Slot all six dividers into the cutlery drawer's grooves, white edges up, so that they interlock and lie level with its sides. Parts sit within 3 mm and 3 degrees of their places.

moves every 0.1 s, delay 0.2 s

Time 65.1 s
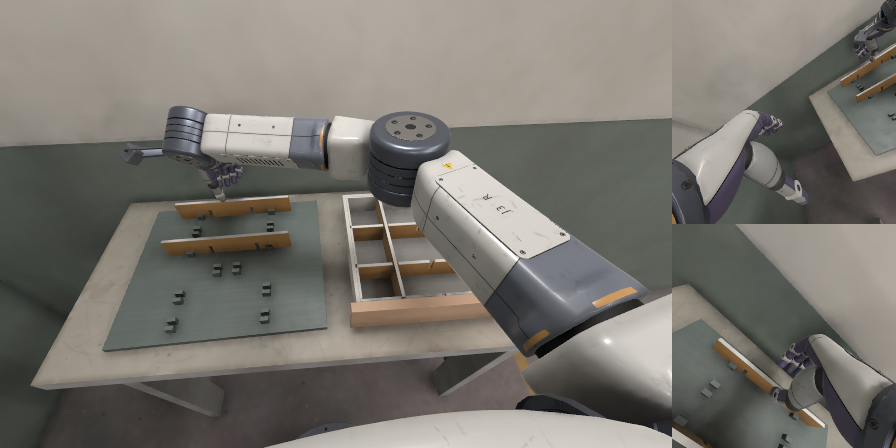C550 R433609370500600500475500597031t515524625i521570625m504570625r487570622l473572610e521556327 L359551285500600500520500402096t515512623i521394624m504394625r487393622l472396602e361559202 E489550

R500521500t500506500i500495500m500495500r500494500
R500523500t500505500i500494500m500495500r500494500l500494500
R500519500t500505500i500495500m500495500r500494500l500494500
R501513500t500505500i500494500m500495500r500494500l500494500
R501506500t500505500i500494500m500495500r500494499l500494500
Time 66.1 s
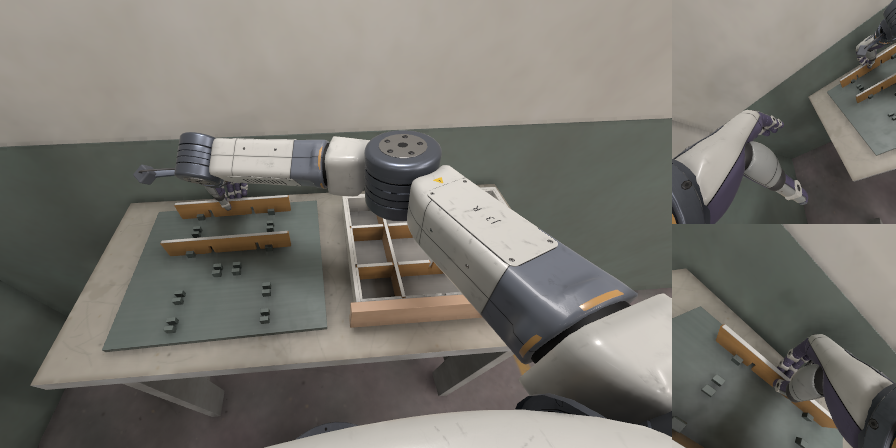C550 R433619370500600500476500597003t515536625i521555627m504554626r487552622l472554609e520562326 L359551285500600500520500402096t515512623i521394624m504394625r487393622l472396602e361559202 E489550

Rt501511496i499495497m500500499
Rt501516495i499493497
Rt501514496m501498499r501497499
Rr501496498
hold
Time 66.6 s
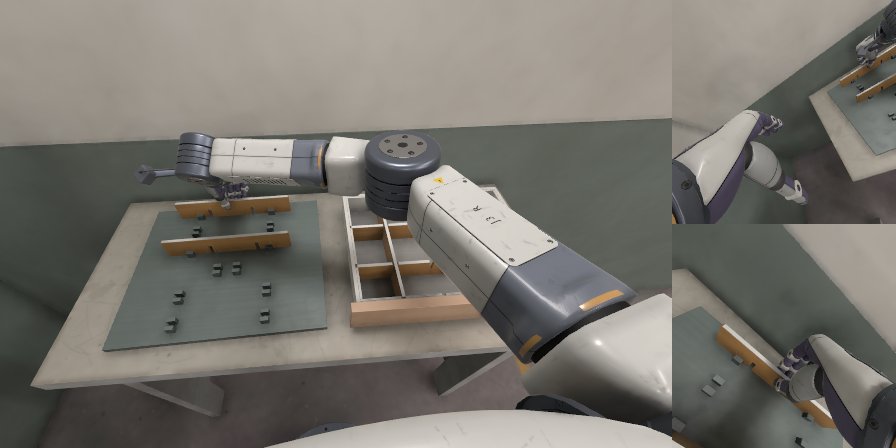C550 R433619370500600500476500597002t515538625i521555626m504554625r487551622l472551610e520562326 L359551285500600500520500402096t515512623i521394624m504394625r487393622l472396602e361559202 E489550

R500497500m500498499
R500491500
R500478500
R500464500e501478503
R507455498500495500500
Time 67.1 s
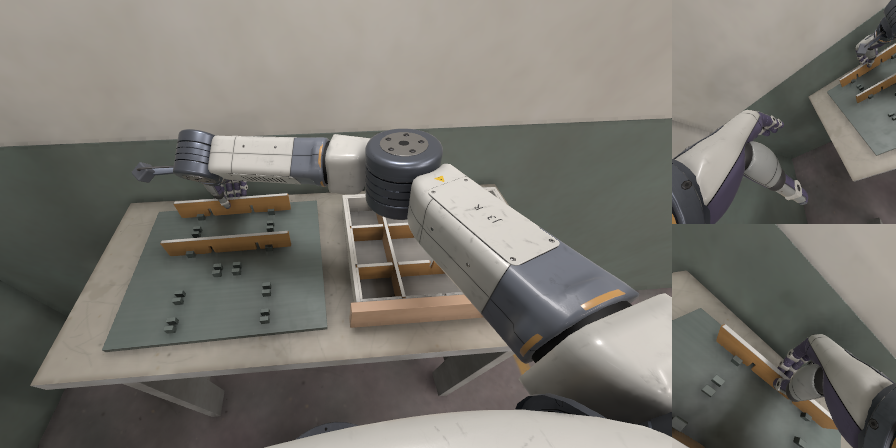C550 R433614369500600500476500597002t516538625i521555626m504554625r487550622l472551610e520560326 L359551285500600500520500402096t515512623i521394624m504394625r487393622l472396602e361559201 E489550

R519455494500487500500
R533465490500478500500
R543482486500472500500
R549495484499469500500e572501510
R552500483499467500500e573505504
